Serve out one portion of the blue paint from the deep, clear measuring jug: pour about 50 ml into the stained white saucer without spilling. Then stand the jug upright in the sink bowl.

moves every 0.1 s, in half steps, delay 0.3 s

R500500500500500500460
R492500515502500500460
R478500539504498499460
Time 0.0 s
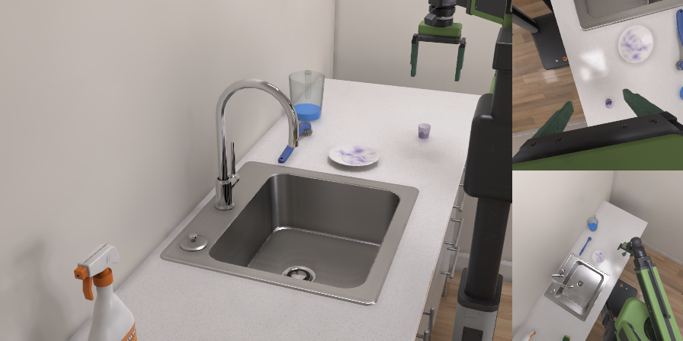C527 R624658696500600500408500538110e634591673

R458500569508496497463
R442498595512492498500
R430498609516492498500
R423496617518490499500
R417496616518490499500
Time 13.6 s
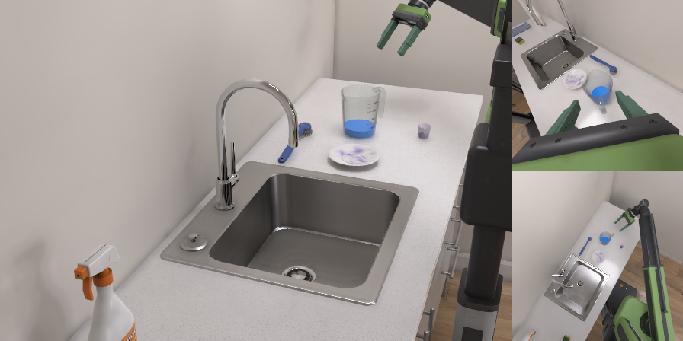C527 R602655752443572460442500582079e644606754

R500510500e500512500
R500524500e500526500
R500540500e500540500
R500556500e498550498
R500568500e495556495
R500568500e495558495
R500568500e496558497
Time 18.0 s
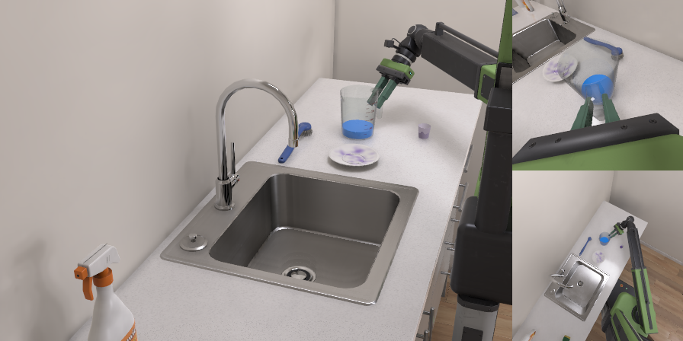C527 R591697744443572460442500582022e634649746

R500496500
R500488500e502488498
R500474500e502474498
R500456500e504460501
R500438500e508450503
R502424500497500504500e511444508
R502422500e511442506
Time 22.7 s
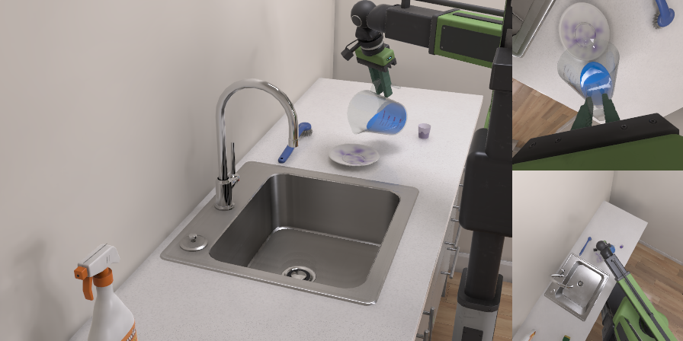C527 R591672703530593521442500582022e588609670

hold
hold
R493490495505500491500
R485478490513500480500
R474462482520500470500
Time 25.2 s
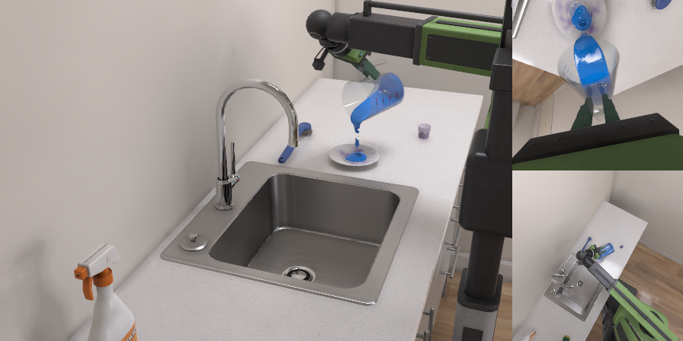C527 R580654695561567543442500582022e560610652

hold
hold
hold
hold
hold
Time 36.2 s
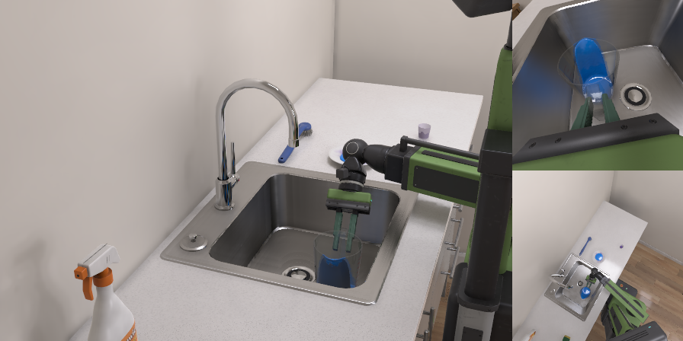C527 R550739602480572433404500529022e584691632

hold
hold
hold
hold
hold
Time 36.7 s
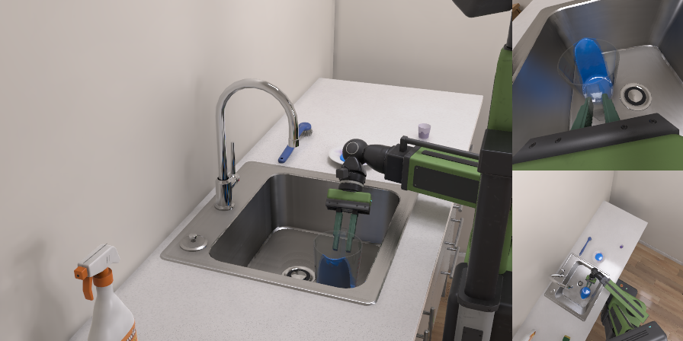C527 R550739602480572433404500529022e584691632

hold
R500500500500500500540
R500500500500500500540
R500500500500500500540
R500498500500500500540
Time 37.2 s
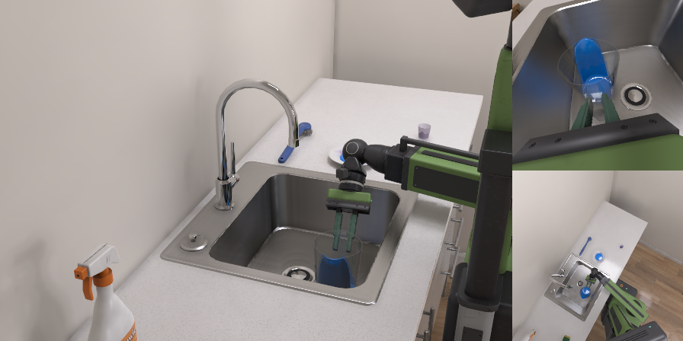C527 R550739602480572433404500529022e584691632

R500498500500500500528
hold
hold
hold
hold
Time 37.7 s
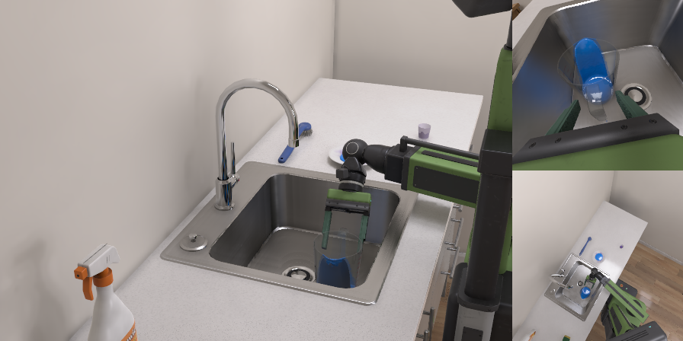C527 R550739602480572433404500529086e584691632

hold
R500498502
R500490502e500490500
R500476500e500476500
R500460500e500460500
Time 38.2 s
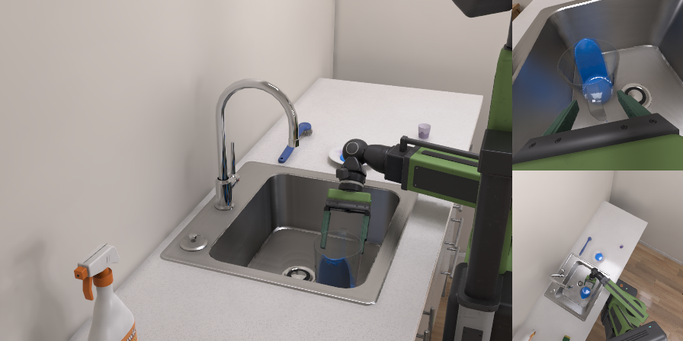C527 R550739602480572433404500529085e584691632

R502444500e502450502
R502432500e501444506
R500428500e501442506
R500428500e501442506
R500434500e500442502
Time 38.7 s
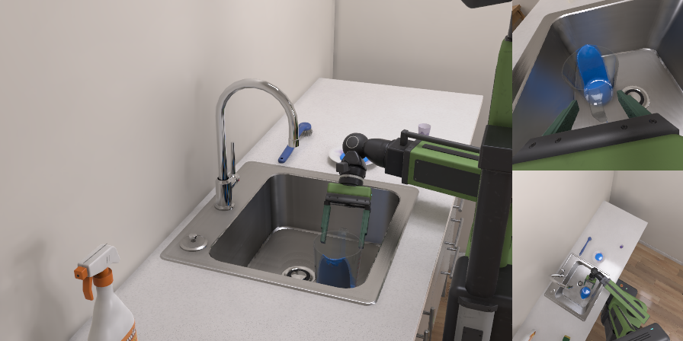C527 R550734602480572433404500529085e584686632

R500434500e500442502
R500436500e500442500
R500434500e500442502
R500436500e500442502
R500434500e500442502
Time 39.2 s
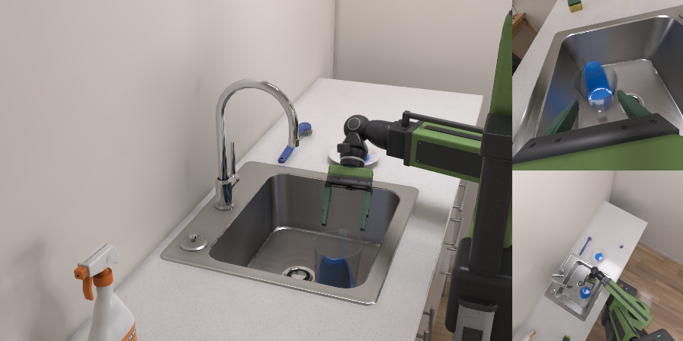C527 R550720602480570432404500529085e584673633

R500436500e500442502
R500436500e500442502
R500442500e498442498
R500452500e499446496
R500466500e499462496
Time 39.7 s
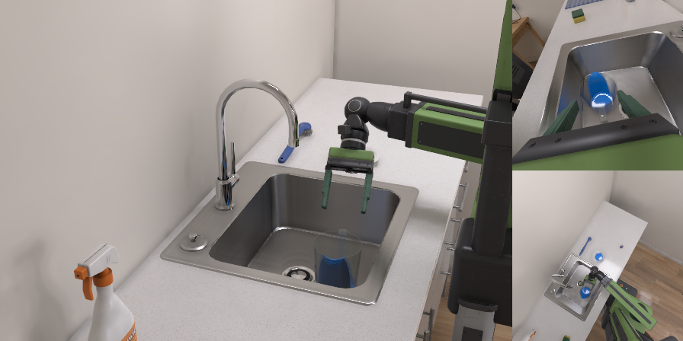C527 R550708602480570432404500529085e584661633

Re498480498
hold
hold
hold
hold
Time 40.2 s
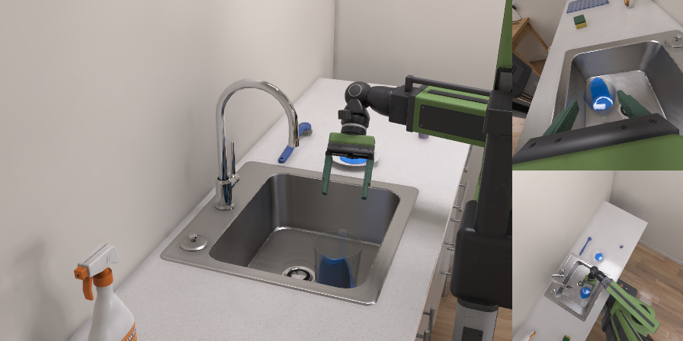C527 R550699602480572433404500529085e584651632

hold
hold
hold
hold
hold
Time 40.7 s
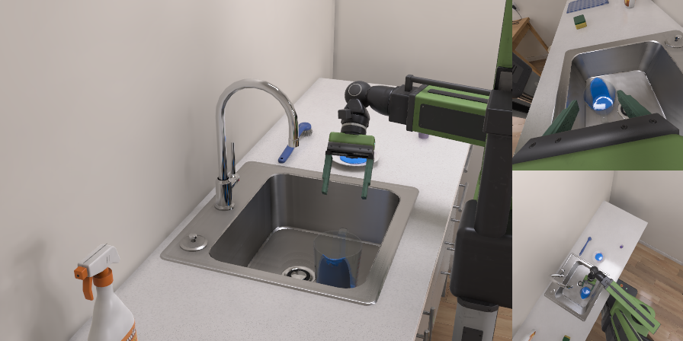C527 R550699602480572433404500529085e584651632

hold
hold
hold
hold
hold
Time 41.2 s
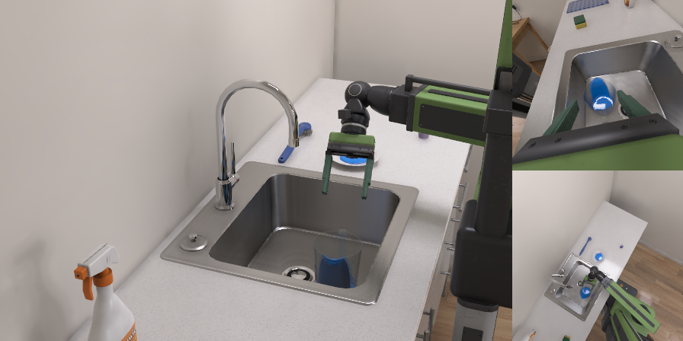C527 R550699602480572433404500529085e584651632

hold
hold
hold
hold
hold
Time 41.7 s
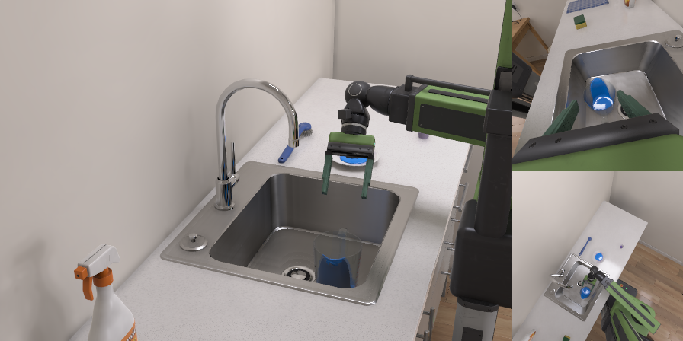C527 R550699602480572433404500529085e584651632

done
